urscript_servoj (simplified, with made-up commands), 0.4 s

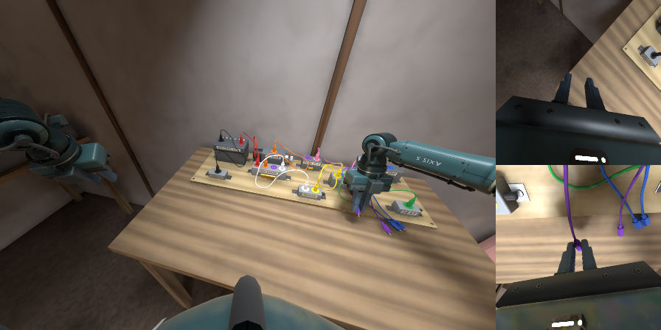R joints 85 57 -96 84 -83 93 -150, 450 -356 71, -27 2 -96, -6 -100 0, 13. L joints 129 81 -120 122 -101 79 -124, 438 378 210, 42 10 -90, 26 -97 1, 26. Torso joints 385. Base. Head 0 38. Camera 116 0 505, 79 0 -62, 0 -100 0
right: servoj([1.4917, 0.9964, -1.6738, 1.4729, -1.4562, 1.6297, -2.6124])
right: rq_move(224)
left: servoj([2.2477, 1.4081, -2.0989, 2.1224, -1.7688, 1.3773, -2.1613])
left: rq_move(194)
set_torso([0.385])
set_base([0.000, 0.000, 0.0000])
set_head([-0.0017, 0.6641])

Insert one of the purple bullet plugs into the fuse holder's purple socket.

right: servoj([1.6095, 1.1198, -1.5899, 1.8013, -1.4774, 1.6662, -2.4668])
right: rq_move(254)
set_base([0.000, 0.000, -0.0003])
